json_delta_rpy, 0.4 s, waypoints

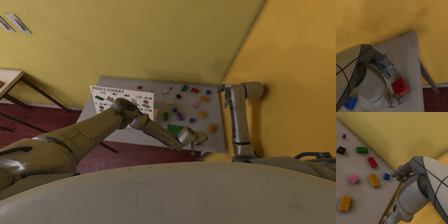R 555 -383 225, 0 0 -100, 100 0 0, 104, tips 9 -10 133, 25 112 135, 7 113 135, -11 113 131. L 335 -226 41, 0 0 -100, -29 96 0, 44, tips 14 -21 134, 25 -81 135, 6 -81 136, -11 -44 72. Base. Camera 121 -8 852, 50 -3 -87, -7 -100 0

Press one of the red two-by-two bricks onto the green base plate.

{"right": {"position": {"x": 0.1, "y": 0.9, "z": 0.1}, "rotation": {"roll": -0.1, "pitch": -0.1, "yaw": 0.0}}, "left": {"position": {"x": -0.7, "y": 0.1, "z": -16.6}, "rotation": {"roll": -0.1, "pitch": -0.1, "yaw": 0.0}, "thumb": {"thumb_x": 0.3, "thumb_y": -0.2, "thumb_z": 0.3}, "index": {"index_x": -0.2, "index_y": 1.3, "index_z": -0.8}, "middle": {"middle_x": 0.0, "middle_y": 0.1, "middle_z": 0.0}, "ring": {"ring_x": 0.0, "ring_y": -0.4, "ring_z": -0.3}}}
